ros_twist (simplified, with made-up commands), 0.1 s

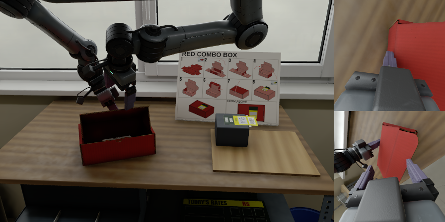R 292 -14 231, 50 2 -87, -77 -44 -45, 94. L 455 -19 73, -21 -42 -88, -98 5 21, 0. Base. Camera -593 51 561, 89 -21 -41, -24 -97 -1

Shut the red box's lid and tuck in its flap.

right_twist: {linear: {x: 0.007, y: 0.001, z: -0.095}, angular: {x: -0.01, y: 0.12, z: -0.01}}
right_gripper: {position: 0.094}
left_twist: {linear: {x: 0.000, y: 0.000, z: 0.000}, angular: {x: 0.00, y: 0.00, z: 0.00}}
left_gripper: {position: 0.000}
cmd_vel: {linear: {x: 0.000, y: 0.000}, angular: {z: 0.00}}
